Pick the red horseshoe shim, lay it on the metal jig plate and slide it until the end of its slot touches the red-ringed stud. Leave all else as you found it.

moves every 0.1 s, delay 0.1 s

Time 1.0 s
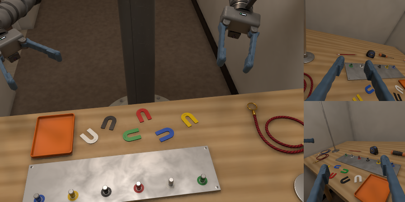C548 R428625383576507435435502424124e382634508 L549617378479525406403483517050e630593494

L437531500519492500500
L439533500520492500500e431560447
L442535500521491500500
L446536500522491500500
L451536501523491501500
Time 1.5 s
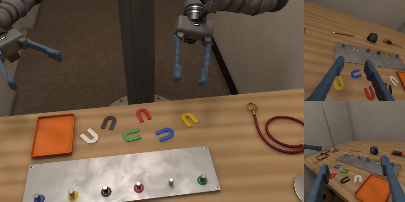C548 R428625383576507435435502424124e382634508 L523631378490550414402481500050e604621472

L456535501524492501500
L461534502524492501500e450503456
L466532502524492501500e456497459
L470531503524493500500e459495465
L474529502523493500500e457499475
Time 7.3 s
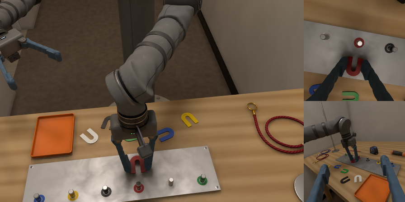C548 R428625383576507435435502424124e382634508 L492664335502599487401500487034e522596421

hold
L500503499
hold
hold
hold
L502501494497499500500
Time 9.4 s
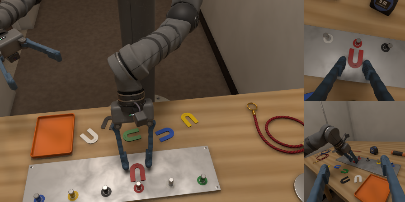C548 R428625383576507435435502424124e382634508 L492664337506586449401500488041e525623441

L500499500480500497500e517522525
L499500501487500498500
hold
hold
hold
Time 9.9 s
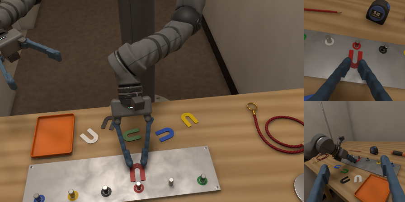C548 R428625383576507435435503424124e382634508 L492664337508573432401500488018e530631451

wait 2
L500500496
L500500492
L500500488
L502500485
L503500483
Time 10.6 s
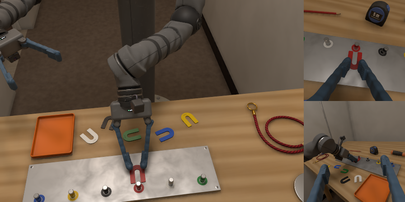C548 R428625383576507435435503424124e382634508 L492664335508573432401500488018e529630450

L503500482500500501500
L502500482
L502500483
L502500484
L502500485
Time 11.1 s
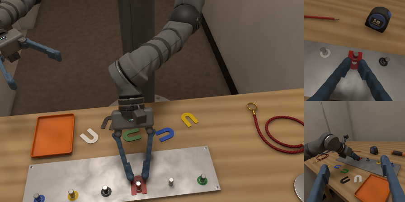C548 R428625383576507435435502424124e382634508 L493664327508573432401500488018e528626444

L502500488
L501500490
hold
hold
L501502498
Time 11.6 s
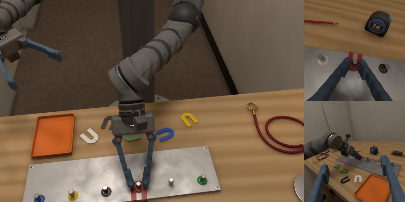C548 R428625383576507435435502424124e382634508 L493663323508573432401500488018e527623441

hold
hold
L501499499
L501494498502500500500
L501483499504500500500e503492490
L499472502506500501540e504489487
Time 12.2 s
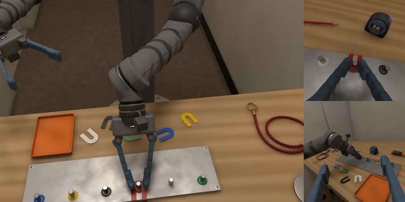C548 R428625383576507435435502424124e382634508 L494662322508574433401500488018e527622440

L498462510507500501540e506490487
L497457519508499501540e506491489
L496457528509499501540e508494492
L495460533508500501540e509496493
L495468532507500501523
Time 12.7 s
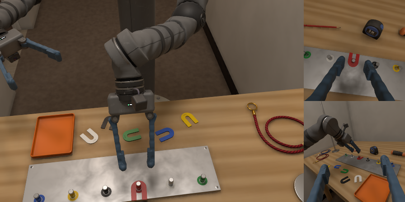C548 R428625383576507435435503424124e382634508 L493646329507580441401500488058e529619436

L496476528506500500500
L497486518
hold
hold
hold
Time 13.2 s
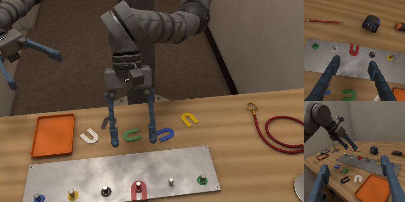C548 R428625383576507435435502424124e382634508 L491638338507584446401500488070e532618435

hold
hold
hold
hold
hold
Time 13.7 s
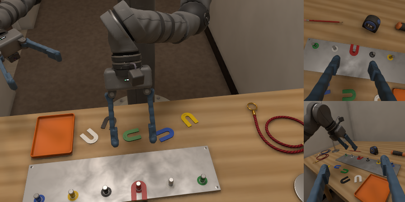C548 R428625383576507435435502424124e382634508 L491638338507584446401500488070e532618434

hold
hold
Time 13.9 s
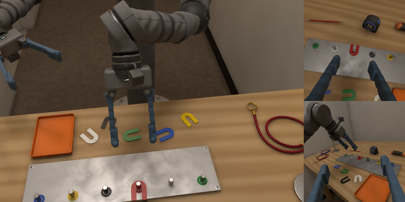C548 R428625383576507435435502424124e382634508 L491638338507584446401500488070e532618434

hold
hold
hold
hold
hold
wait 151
done
